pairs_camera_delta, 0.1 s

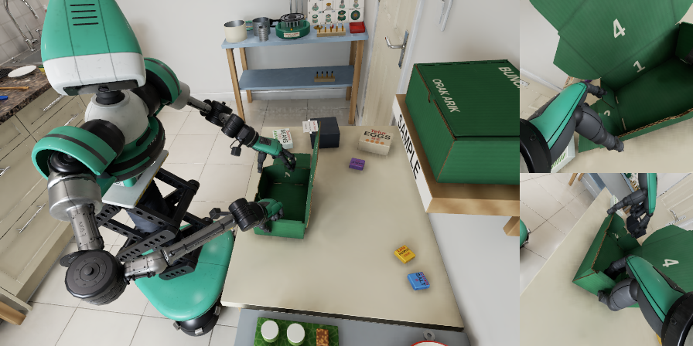R 34 162 900, 30 70 65, 26 -71 65, 18, tips 17 32 123, 23 65 124, 7 64 125, -10 43 55, -22 42 51. L 58 -15 1032, 23 70 67, -97 10 23, 96, tips 15 13 123, 24 -104 125, 6 -106 125, -10 -41 66, -22 -39 59. Base. Camera 784, -11 -72 -69

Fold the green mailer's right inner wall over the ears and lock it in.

R: position x=+0 y=+5 z=+5 rotation rx=+0.3 ry=-0.5 rz=+0.6 grip=-15 thumb thumb_x=+1 thumb_y=+10 thumb_z=-3 index index_x=+0 index_y=+0 index_z=+0 middle middle_x=+0 middle_y=-1 middle_z=-1 ring ring_x=-1 ring_y=-1 ring_z=+1 little little_x=+0 little_y=+0 little_z=+0 | L: position x=+1 y=+2 z=+2 rotation rx=+0.1 ry=-0.6 rz=+0.6 thumb thumb_x=+0 thumb_y=+0 thumb_z=+0 index index_x=+0 index_y=-2 index_z=-1 middle middle_x=+0 middle_y=+0 middle_z=+1 ring ring_x=+0 ring_y=+0 ring_z=-1 little little_x=+0 little_y=+0 little_z=+0
